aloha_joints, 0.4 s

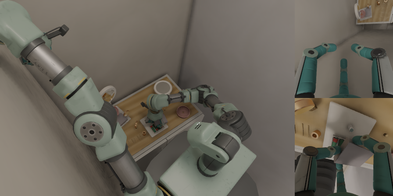R joints 42 34 -61 111 96 -125 -142, 411 -165 83, 0 0 -100, -36 -93 0, 44, tips 0 -15 139, 37 8 144, -36 7 144. L joints 142 -9 125 23 -65 -135 62, 584 154 772, 40 -20 -89, -89 -30 -34, 40, tips 0 28 147, 24 -14 146, -24 -14 147. Torso joints 493. Base. Camera 36 236 1265, 38 -35 -86, -69 -72 -2
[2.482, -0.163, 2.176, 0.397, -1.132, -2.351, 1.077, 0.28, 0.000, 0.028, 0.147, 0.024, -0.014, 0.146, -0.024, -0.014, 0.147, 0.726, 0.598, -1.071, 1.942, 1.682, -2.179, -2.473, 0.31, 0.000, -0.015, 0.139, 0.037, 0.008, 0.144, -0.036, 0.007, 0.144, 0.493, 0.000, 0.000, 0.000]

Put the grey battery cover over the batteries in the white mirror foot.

[2.480, -0.161, 2.177, 0.392, -1.132, -2.352, 1.080, 0.28, 0.000, 0.028, 0.147, 0.024, -0.014, 0.146, -0.024, -0.014, 0.146, 0.651, 0.584, -1.069, 1.957, 1.598, -2.147, -2.682, 0.20, 0.000, -0.005, 0.132, -0.011, -0.006, 0.117, 0.013, -0.005, 0.116, 0.493, 0.000, 0.000, 0.000]
